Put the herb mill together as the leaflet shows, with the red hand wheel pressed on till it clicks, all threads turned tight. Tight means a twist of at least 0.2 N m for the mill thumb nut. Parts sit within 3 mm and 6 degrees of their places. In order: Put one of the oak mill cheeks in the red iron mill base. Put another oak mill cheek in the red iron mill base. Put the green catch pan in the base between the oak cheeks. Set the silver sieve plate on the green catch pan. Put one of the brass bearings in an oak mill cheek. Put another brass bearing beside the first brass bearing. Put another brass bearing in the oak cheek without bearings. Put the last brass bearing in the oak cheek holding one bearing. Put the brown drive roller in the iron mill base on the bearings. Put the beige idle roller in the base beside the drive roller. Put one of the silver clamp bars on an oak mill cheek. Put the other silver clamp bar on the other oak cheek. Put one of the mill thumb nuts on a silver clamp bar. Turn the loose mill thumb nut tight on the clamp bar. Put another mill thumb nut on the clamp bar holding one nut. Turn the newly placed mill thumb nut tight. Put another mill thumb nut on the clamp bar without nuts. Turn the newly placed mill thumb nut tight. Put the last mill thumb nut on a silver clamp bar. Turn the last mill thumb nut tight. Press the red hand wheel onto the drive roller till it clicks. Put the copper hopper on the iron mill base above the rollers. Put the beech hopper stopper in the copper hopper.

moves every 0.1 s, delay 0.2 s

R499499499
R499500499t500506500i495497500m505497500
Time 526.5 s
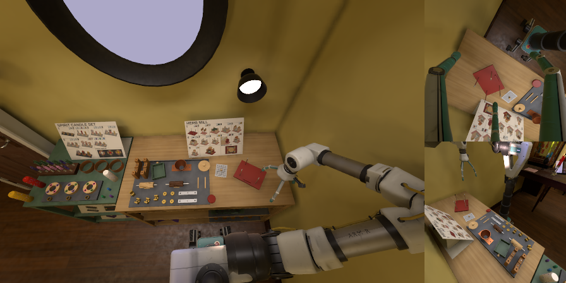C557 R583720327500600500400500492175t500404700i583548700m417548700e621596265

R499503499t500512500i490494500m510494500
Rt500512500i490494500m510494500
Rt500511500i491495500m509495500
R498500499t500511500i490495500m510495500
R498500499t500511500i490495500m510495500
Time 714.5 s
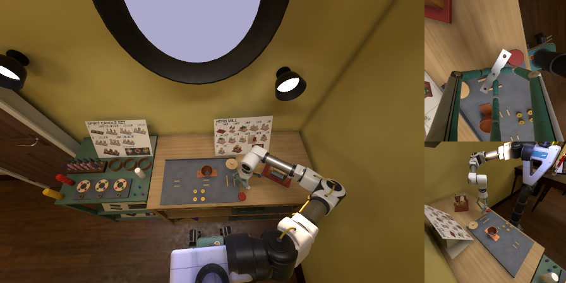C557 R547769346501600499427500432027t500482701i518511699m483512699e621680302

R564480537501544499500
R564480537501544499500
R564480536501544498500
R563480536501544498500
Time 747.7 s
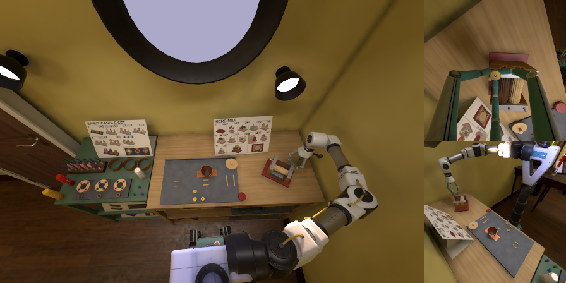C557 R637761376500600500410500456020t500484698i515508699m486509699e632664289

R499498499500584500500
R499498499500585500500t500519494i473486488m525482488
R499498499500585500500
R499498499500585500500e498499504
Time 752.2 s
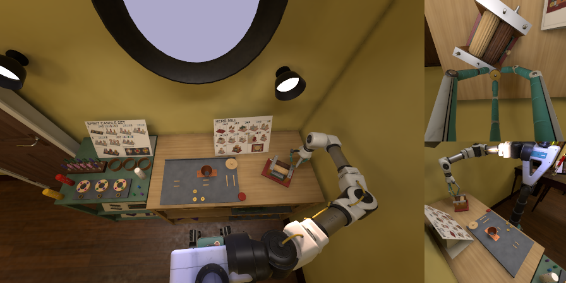C557 R637761376500600500544500590034t500477699i520512700m480511699e632665288

hold
hold
R499498499500501500500t500502501i497498500m503499500
R499498499500503500500t500504501i495497500m504498500
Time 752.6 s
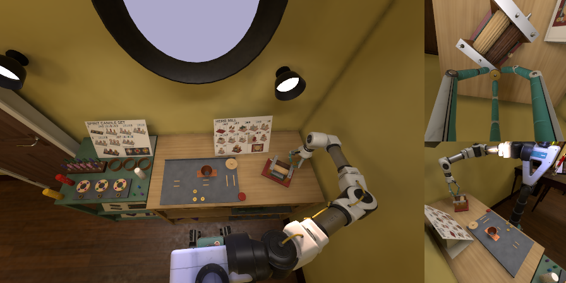C557 R637761376500600500532500595034t500477699i520512700m480511699e632665288

R499498499500508500500t500504500m504498500
R499498499500516500500t500506500i496497500m504497500
R499498499500536500500t500507497i492495497m508495497e498498504
R499498499500556500500t500514495i482490493m517490493
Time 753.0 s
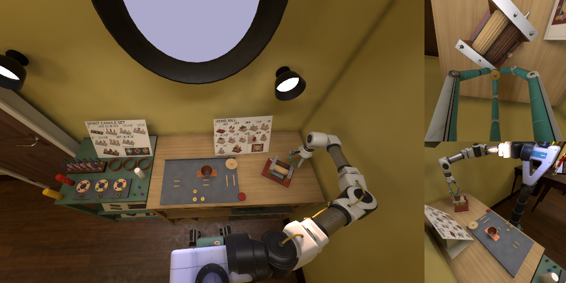C557 R637761376500600500536500593025t500480700i516509700m484509699e632665289

R498498499500572500500t500517494i478489491m520488492
R498498499501580500500m518489493
R498498499501583500500t500517494i478489491m520488492
R499498499500584500500t500517494i477488490m521487491
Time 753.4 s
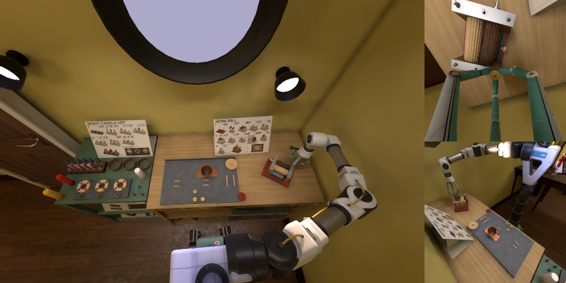C557 R637761376500600500580500560021t500483699i515508699m486509699e632664289

R499498499500584500500t500519493i475487489m524485489
R499498499500584500500t500521492i472485487m526484487
R499497499500584500500t500522492m527483487
R499497499500584500500i471484487m528483487
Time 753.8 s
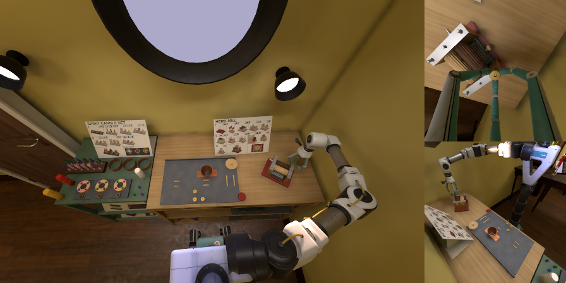C557 R637762376500600500599500487020t500483698i514508699m486509699e632665289

R499497499500584500500t500522492i470483486m529482486
R499498499500584500500e499499502
R499498499500584500500i471483486
R499497499500585500500
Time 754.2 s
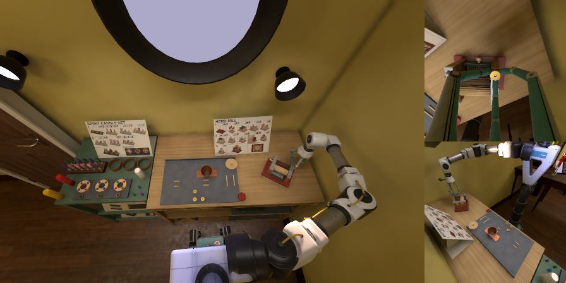C557 R637762376500600500543500410020t500484698i514509699m486509699e632665289

R499498499500585500500
R499498499500585500500
R499498499500584500500
R499498499500584500500
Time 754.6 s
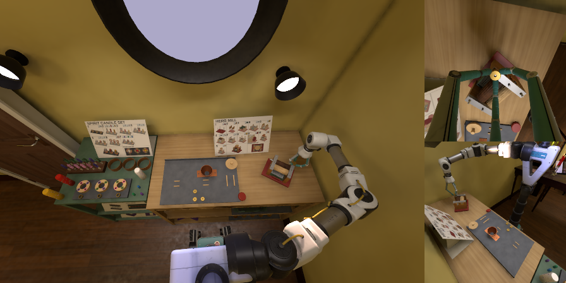C557 R637761376500600500456500410020t500484698i514508699m486509699e632664289

R499498499500584500500
R499498499500584500500
R499498499500584500500e498499504
R499498499500585500500t500521492i470485486m527482486
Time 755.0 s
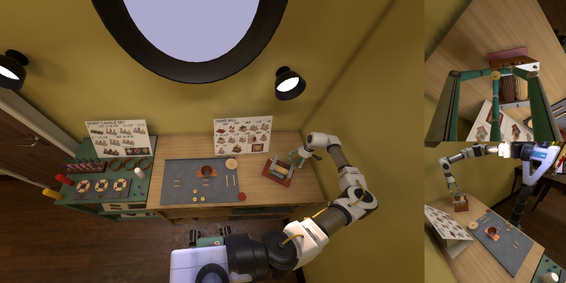C557 R637761376500600500403500477020t500484698i515508699m486509699e632664289

R499498499500585500500
R499498499500585500500
R499498499500584500500t500522492i468484485m528482486
R499498499500580500500
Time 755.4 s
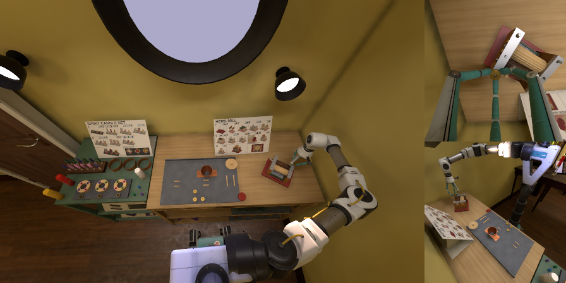C557 R637762376500600500421500561020t500484698i515508699m487509698e632664289

R499497499500559500500t500523492i467484485m529481486
R499497499500536500500
hold
Ri469484485m529482486
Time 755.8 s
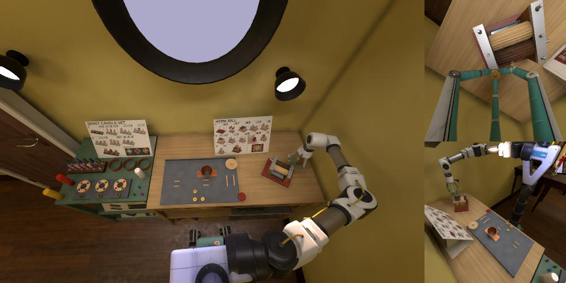C557 R637762376500600500487500599020t500484698i514508699m486508698e632665289

hold
Rt500522492m528483487
Rt500517494i476488490m521487491
R499498499500497500500t500506498i492496497m507495497
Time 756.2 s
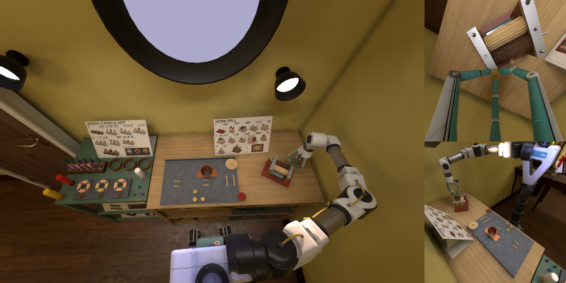C557 R637762376500600500496500600020t500483698i514508699m486508698e632665289

R499498499500491500500t500499500i501500500m499500500
R499498499500471500500t500499500i501501500m499501500
R499498498500449500500t500499500i501501500m499501500
R499498498500431500500t500499500i502501500m499502500
R498498498500422500500t500498500i503501500m498502500
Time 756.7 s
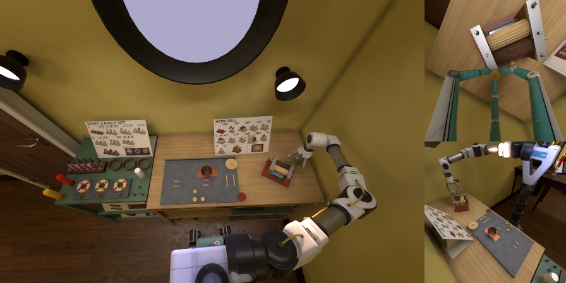C557 R637762376500600500487500599024t500481699i516509699m484509699e632665289

R498498498500419499500e499499502
R498498499501418499500t500498500i502501500m497501500
R499498499501418500500t500498500
R499499498500418500500i501501500
